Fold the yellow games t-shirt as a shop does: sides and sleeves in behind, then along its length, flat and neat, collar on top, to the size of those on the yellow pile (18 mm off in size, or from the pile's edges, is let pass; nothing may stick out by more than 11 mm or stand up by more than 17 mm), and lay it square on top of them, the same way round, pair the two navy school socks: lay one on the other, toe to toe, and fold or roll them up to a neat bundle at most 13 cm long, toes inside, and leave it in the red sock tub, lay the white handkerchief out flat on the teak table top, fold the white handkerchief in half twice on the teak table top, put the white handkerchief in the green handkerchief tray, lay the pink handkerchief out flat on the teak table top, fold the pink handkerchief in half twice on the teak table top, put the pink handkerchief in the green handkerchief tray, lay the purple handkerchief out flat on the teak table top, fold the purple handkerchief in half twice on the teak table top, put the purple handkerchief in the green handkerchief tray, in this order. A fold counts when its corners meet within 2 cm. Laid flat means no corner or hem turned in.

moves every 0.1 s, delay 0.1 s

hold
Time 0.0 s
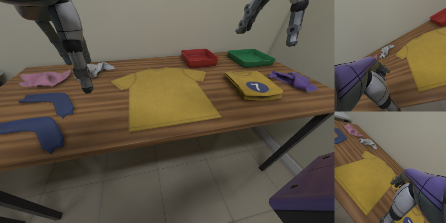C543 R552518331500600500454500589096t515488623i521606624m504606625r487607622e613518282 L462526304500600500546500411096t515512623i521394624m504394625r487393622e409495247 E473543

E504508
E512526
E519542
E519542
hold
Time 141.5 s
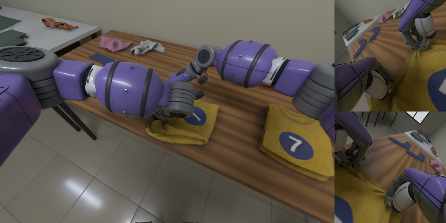C552 R509605354504600499405504532000t519543621i522558626m506557626r487551622e578542294 L493605321504600497567496426000t516452620i522440626m504443625r487449622e436538299 E500552

R504477499 L504476497500503501500e503474503
R504473499501500501500r500499500 L504473497501503501500e506465503
R505469499 L505470497501503501500e506465501
R507467498500500501500 L506468497500503502500e507464500
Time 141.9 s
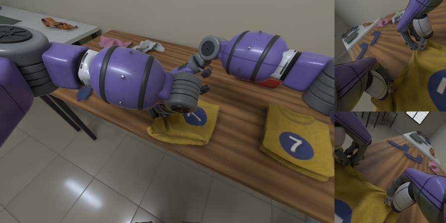C552 R510596353503600499405504532000t519543622i522558626m506556626r487550622e581538293 L495596320502600498564497423000t516452620i522440626m504443625r487449622e437528300 E500552

R508465498501500502500e511484497 L507466497500504502500e508463498
R510464497e509490497 L508464497501505502500e506469496
R510459499501502502500e511481494 L509461498501505501500e504473496
R511465497500503502500e513482493 L509465497501505501500e504479496
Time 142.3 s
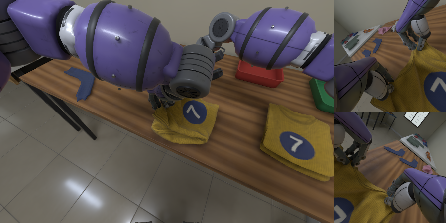C552 R513581352501600500405501532000t519543622i522559626m506556626r487550622e585532292 L498581319500600499560500420000t516452620i522439626m504443625r487449622e440514299 E500552

R513462498501503502500e514482492 L510464498502506501500e506474494
R514463497501503502500e513485491 L511465498502506501500e507468491
R515464497501504502500e513486491 L511466499502505501500e507470491
R516467497501504502500e512487491 L511468499501505501500e506478492
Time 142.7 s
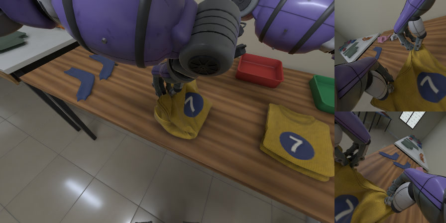C552 R518566351498600501407498536000t519543621i522559626m506556626r487550622e590525288 L502566318499600502553502415000t516451620i522439626m504443625r487449622e443502297 E500552

R515470498500503502500 L510472499501505501500i497530486
R514474497500502502500 L509475499501504501500
R513476498501502502500 L508478500502504501500
R511482498500502501500 L507483499501503501500m500514493
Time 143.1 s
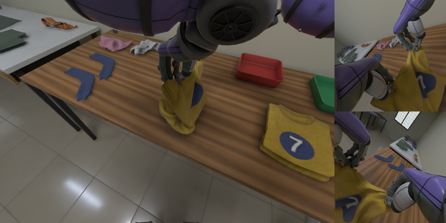C552 R524554349495600502408495540000t519544621i522559626m506556626r487550622e595520285 L506553318497600504547505412000t516452620i522439626m505443625r487449622e445495294 E500552

R506489499 L505490499
R503495500500501500500 L502496500500501500500
Lt505470481
R500500501 Lr500501500
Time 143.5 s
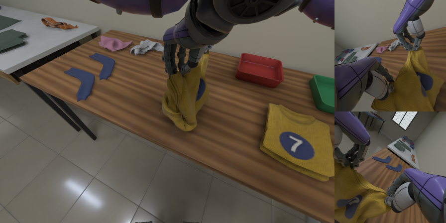C552 R527549349494600502409494542000t519544621i522559626m506556626r487550622e597519283 L508549318496600505544506410000t516451620i522439627m502445625r487449622e446492293 E500552

Li497531485
hold
hold
hold
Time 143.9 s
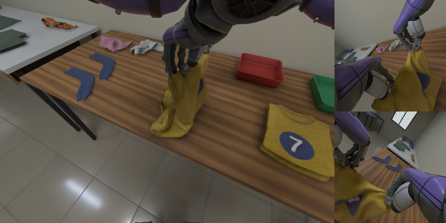C552 R527549349494600503409494542000t519544621i522559626m506556626r487550622e597519283 L508549318497600505544506410000t516451620i522439627m502445625r487450622e446492293 E500552

hold
hold
hold
hold
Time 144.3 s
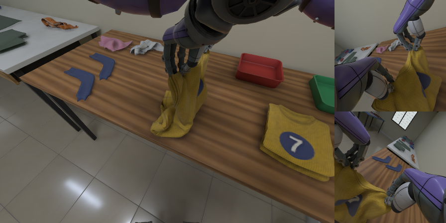C552 R527549349494600503409494542000t519544621i522559626m506556626r487550622e597519283 L508549318497600505544506410000t516451620i522439627m502445625r487450622e446492293 E500552

hold
hold
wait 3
R501495505501502501500 L498495507501502500500
R502489510501504501500 L497489515501504500500
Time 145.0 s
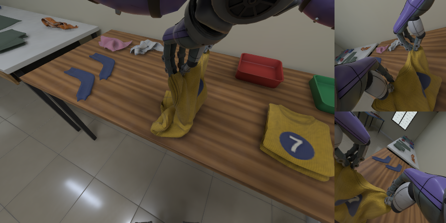C552 R527549349494600503409494542000t519544621i522559626m506556626r487550622e597519283 L508549318497600505544506410000t516451620i522439627m502445625r487450622e446492293 E500552

R502485513501506501500 L496485520502506500500
R502485513501506502500 L496484522502507500500
R501483514502506502500 L495483523502507501500e490494496
R501481515502507502500 L495481525503507501500
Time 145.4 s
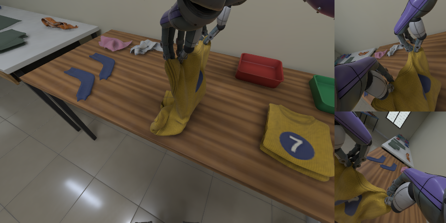C552 R528543354493600505413491548000t519544621i522559626m506556626r487550622e595517284 L507543326497600508537508407000t516451620i522439627m502445625r487450622e442492292 E500552

R501478517502509502500 L494478527503508500500
R501478517502509502500e491487504 L493477527503509500500m503513494
R500475517502509503500e490485504 L491475528504510500500
R500475516502509503500 L491475528504510500500
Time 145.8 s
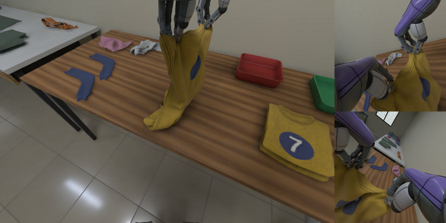C552 R528534361490599508419487558000t519544621i522558626m506556626r487550622e591513286 L504534337497599511525512404000t516451620i522439627m503444625r487450622e438490290 E500552

R499472516503510503500 L490473529505510500500m500514493
R498472515504510504500 L489472528505510501500
R497470515505510505500 L487470528507509500500e489496495
R495469515507509505500 L487469527509508500500t504470481r500501500e489495494
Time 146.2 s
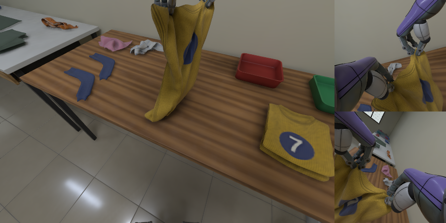C552 R528523368487598513429481568000t519544621i522558626m506556626r487550622e587507287 L500523349498598518511518402000t517451620i523439627m503445625r487450622e433490289 E500552

R493469514508509505500t503535478 L485469526510508500500i497532485e488497495
R491469514508509506500 L484469526510508500500e488500496
R490469513507509506500m498485492 L485469524509508499500t504470480e489501496
R490469512507509506500 L485469523510508499500i497533484e490501497
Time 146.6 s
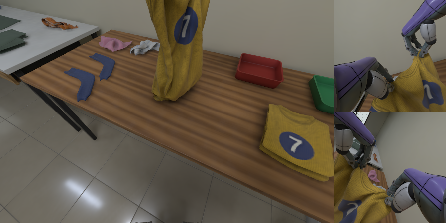C552 R525510375482595525441469574000t519544622i522558626m506556626r487550622e584503288 L494510361501595530499530405000t517450620i522438627m503445625r487451622e428489287 E500552

R491470509508509505500i497471485m500485492 L486470520510508499500e491501498
R492472507508509505500i497470485r500499500 L488472518509507499500e492502498
R493474505507508505500t504535478 L490474517509506499500e494501498
R494476504507507504500 L490476516509506499500m502514493
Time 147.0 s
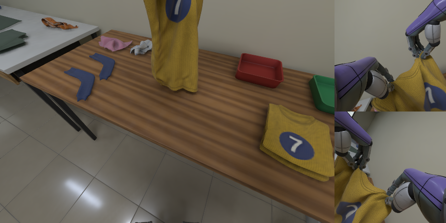C552 R521497379478590538454456577000t518544621i521558626m502554625r487549622e580497288 L489497371506590542489543410000t517450620i523438627m503445625r487451622e425489286 E500552

R494477503508507503500 L491477514508506498500
R494479503507507503500t504535478 L492480511507505498500
R495480503507506503500i498469485 L493481510507505498500m501514492
R495482502506506503500r500499500e496490496 L494482510507505498500
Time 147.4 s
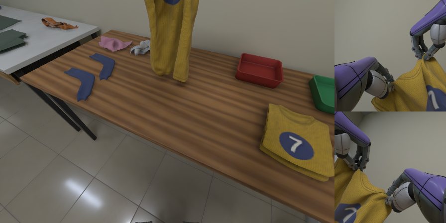C552 R518487381478584549465446577000t517545621i521559627m502554625r487549622e578493287 L485487377512585552482553417000t518450620i523439627m504445626r487451622e423490286 E500552

R496484501506505502500 L495484508506504498500
R497486501505505502500t504535478m503486493 L496486507506504499500t503470480
R497487501505504502500 L496487506506504499500
R497489500504504502500 L497489505505503499500
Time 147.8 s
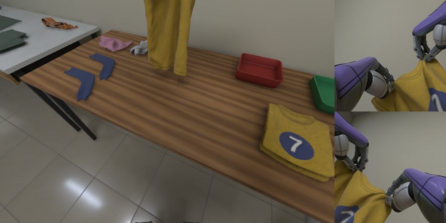C552 R516479382479579558473439574000t518545622i522559627m505554625r487548622e576490285 L483480381517579558478561424000t518450620i523438627m505445626r487451622e423491286 E500552

R498493500 L498493503
R499498500501501500500
R500500500
hold
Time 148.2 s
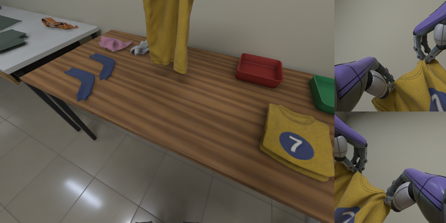C552 R516476383480576561476436573000t520544622i522558627m509554626r487548622e576489285 L482476383519577561477564427000t518450620i524438627m505445626r487451622e423491286 E500552

hold
hold
hold
hold
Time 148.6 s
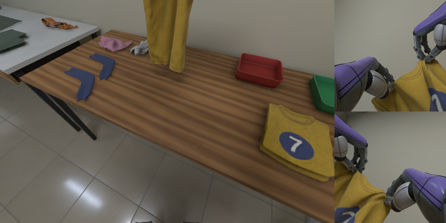C552 R516476383480576561476436573000t520544622i522559627m509554626r487548622e576489285 L482476383519577561477564427000t518450620i524438627m505445626r487451622e423491286 E500552

hold
hold
hold
hold
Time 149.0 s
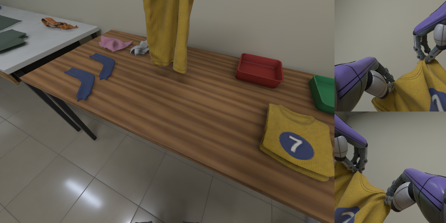C552 R516476383480576561476436573000t520544622i522559627m509554626r487548622e576489285 L482476383519577561477564427000t518450620i524438627m505445626r487451622e423491286 E500552

hold
hold
hold
hold
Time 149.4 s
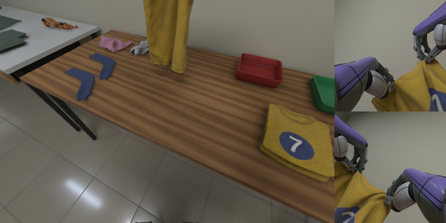C552 R516476383480576561476436573000t520544622i522559627m509554626r487548622e576489285 L482476383519577561477564427000t518450620i524438627m505445626r487451622e423491286 E500552

hold
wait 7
B503503496
B508508490
B513514482
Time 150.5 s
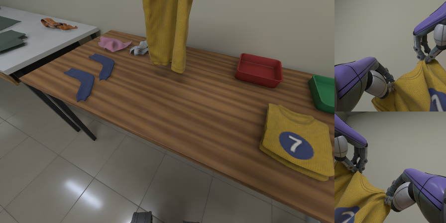C552 R516476383480576562476435573000t520544622i522559627m509554626r487548622e575489285 L482476383519577561477564427000t518450620i523438627m505445626r487451622e422491286 E500552

B519519474
B524523468
B528527463
B531530459
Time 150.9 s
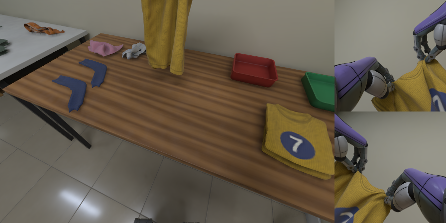C552 R516476383480576561476435573000t520544622i522558627m509554626r487548622e576489285 L482476383519577561477564427000t518450620i523438627m505445626r487451622e423491284 E500552

B534533455
B537535452
B537535451
B536534452
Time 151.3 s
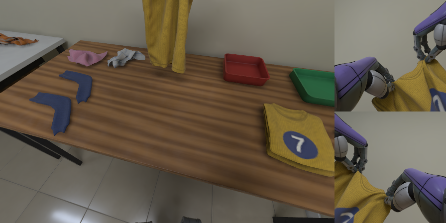C552 R516476383480576561476435573000t520544622i522558627m509554626r487548622e576489284 L482476383519577561477564427000t519450620i523438627m505445626r487451622e423491283 E500552

B535533453
B534532455
B531530459
B527526464
